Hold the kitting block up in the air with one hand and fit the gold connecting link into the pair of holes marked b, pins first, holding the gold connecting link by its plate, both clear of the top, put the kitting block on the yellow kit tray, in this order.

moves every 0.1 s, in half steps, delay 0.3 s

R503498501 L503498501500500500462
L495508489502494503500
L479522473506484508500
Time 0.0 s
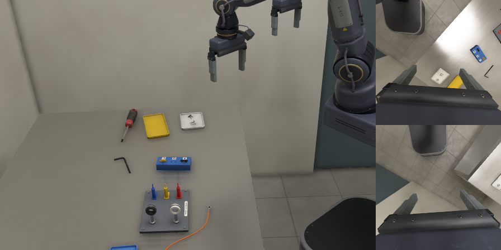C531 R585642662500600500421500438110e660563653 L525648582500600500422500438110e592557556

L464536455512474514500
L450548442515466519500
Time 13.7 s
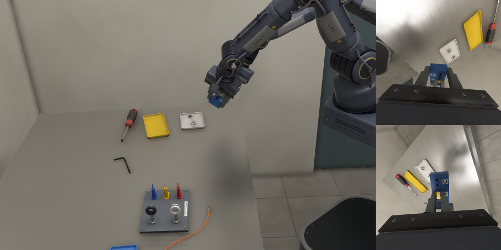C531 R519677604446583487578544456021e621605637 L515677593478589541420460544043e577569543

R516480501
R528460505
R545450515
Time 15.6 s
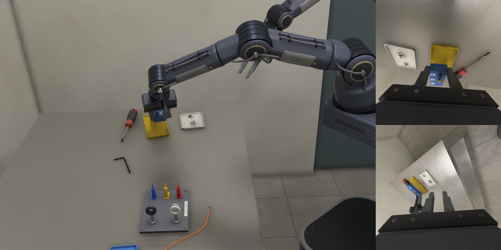C531 R540664615446583487578544456021e638581650 L463694595489586550403502475043e541613555

L502496499
hold
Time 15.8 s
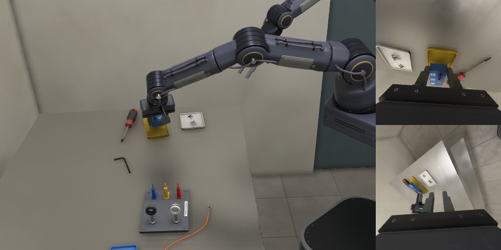C531 R540664615446583487578544456021e638581650 L462696595488586550404502473043e541614555

L502500499
L503508498
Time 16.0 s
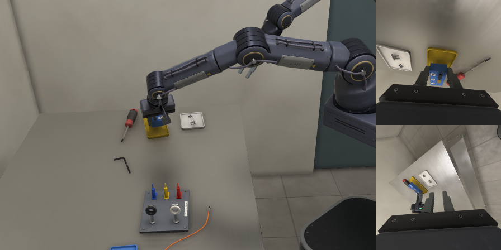C531 R540664615446583487578544456021e638581650 L462696595488586550404502473043e541614555

L503520498501502502500
L502524499
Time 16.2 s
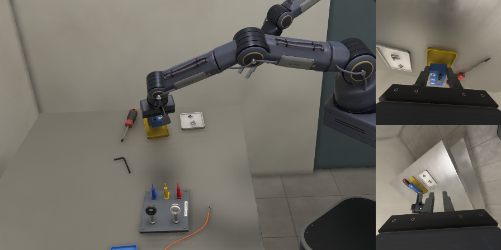C531 R540664615446583487578544456021e638581650 L462696595488586550404502473043e540614555

L502524499
L502516499
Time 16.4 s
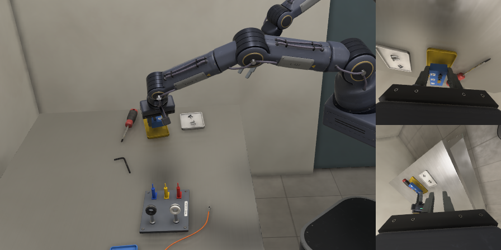C531 R540664615446583487578544456021e638581650 L462698595488586550404502473043e540616555

L504508499
L504502499
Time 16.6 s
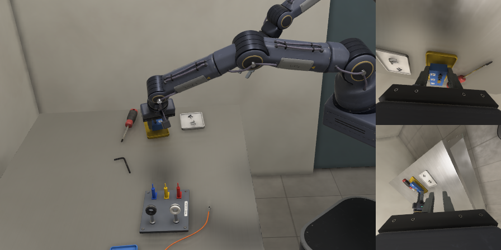C531 R540664615446583487578544456021e637581650 L462701595488586550403502474043e540618555

L503500501500500500510
L503500501500500500508
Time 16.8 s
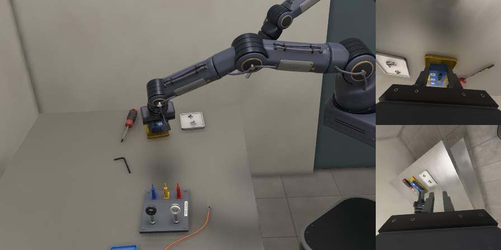C531 R540664615446583487578544456021e638581650 L462703595488586550403502474043e539619555

hold
hold
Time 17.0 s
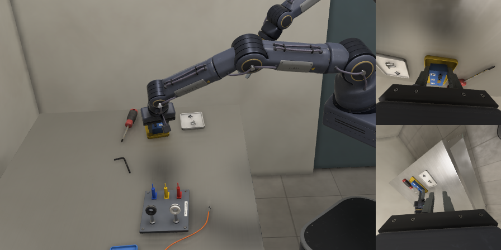C531 R540664615446583487578544456021e638581650 L462703595488586550403502474043e539619555

hold
hold
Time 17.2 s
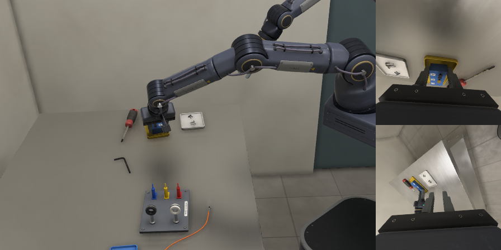C531 R540664615446583487578544456021e637581650 L462703595488586550403502474052e539619555

hold
hold
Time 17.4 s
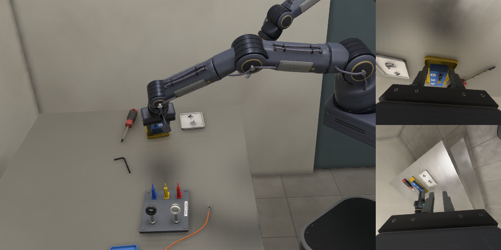C531 R540664615446583487578544456021e637581650 L462704595488586550403502474052e539619555

L502478496
L504458492
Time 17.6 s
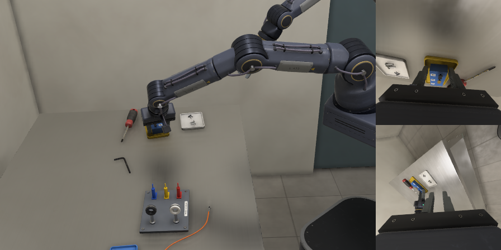C531 R540664615446583487578544456021e637581650 L462704595488586550403502474051e539619555

L508436490
L514426488
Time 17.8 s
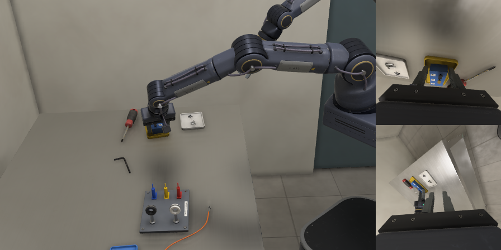C531 R540664615446583487578544456021e637581650 L462702595488586550403502474051e539618555

L515420487
L518422488
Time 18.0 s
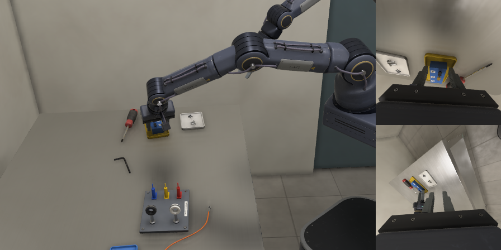C531 R540664615446583487578544456021e638581650 L462698594488586550404502474051e541614554

L515438490
L512456492
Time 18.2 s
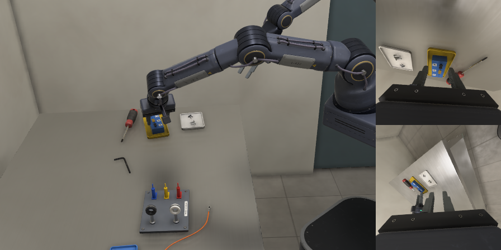C531 R540664615446583487578544456021e637581650 L463690593488586550404501474051e543608553

L508476497
L504490499
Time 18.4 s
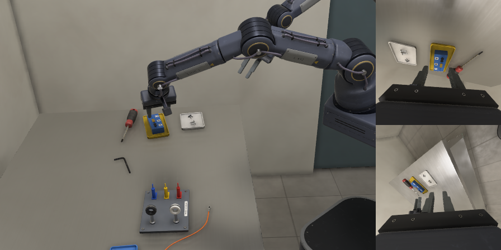C531 R540664615446583487578544456021e637581650 L465681591488586550404501474051e545603552

hold
hold
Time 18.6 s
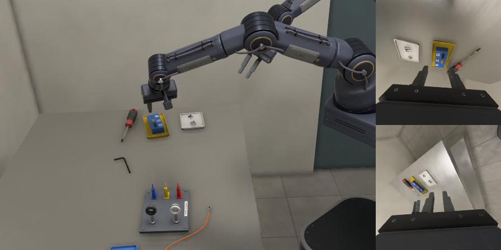C531 R540664615446583487578544456021e637581650 L465679591488586550404502474051e546601551

hold
hold
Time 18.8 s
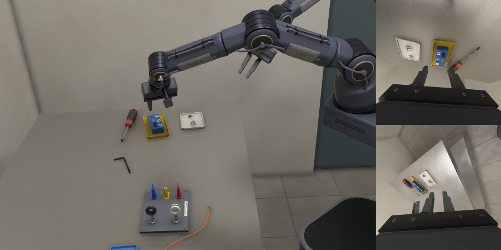C531 R540664615446583487578544456021e637581650 L465678591488586550404502474051e546601551

hold
hold
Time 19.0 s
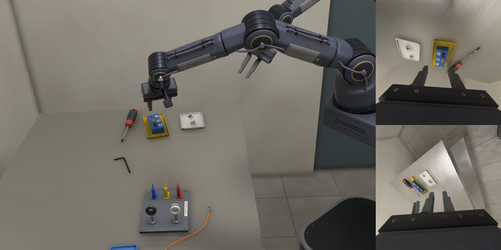C531 R540664615446583487578544456021e637581650 L465679591488586550404502474051e546601551

hold
hold
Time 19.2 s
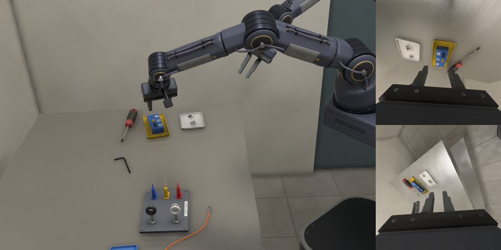C531 R540664615446583487578544456021e637581650 L465679591488586550404502474051e546601551

hold
hold
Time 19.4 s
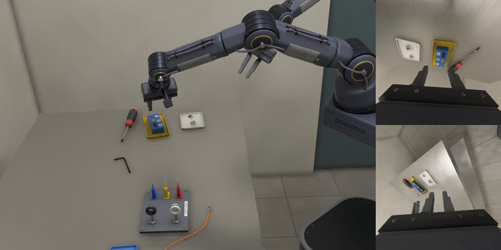C531 R540664615446583487578544456021e637581650 L465679591488586550404502474051e546601551

hold
hold
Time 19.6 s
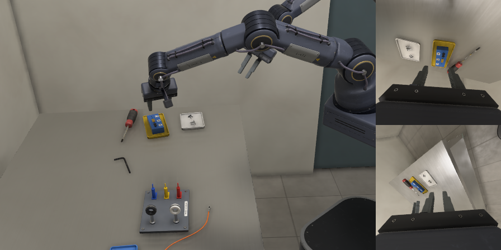C531 R540664615446583487578544456021e637581650 L465679591488586550404502474051e546601551

done
